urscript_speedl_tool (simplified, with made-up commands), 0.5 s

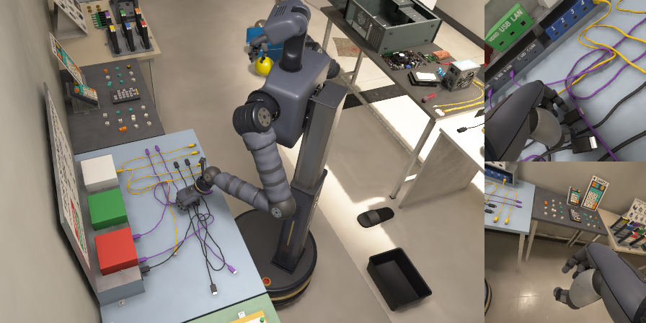R 129 1129 1697, -1 98 -20, -100 0 7, 16, tips 15 25 125, 15 69 126, 7 43 74, -10 40 66, -22 39 60. L -161 1408 1029, -2 100 7, 96 0 27, 18, tips 16 -24 124, 15 -69 125, 6 -44 74, -10 -40 66, -22 -39 60. Base. Camera 1423, 4 74 67, 100 -5 0

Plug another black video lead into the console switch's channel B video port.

right: speedl(in_tool([0.000, 0.000, 0.000, 0.00, 0.00, 0.00]), a=5)
right: rq_move(214)
right: set_thumb([0.000, 0.000, 0.000])
right: set_index([0.000, 0.000, 0.000])
right: set_middle([0.000, 0.000, 0.000])
right: set_ring([0.000, 0.000, 0.000])
right: set_little([0.000, 0.000, 0.000])
left: speedl(in_tool([0.000, 0.000, 0.001, 0.00, 0.00, 0.00]), a=5)
left: rq_move(229)
left: set_thumb([0.000, -0.011, 0.000])
left: set_index([0.001, 0.012, 0.000])
left: set_middle([0.000, 0.000, 0.000])
left: set_ring([0.000, 0.000, 0.000])
left: set_little([0.000, 0.000, 0.000])
set_base([0.000, 0.000, 0.000])
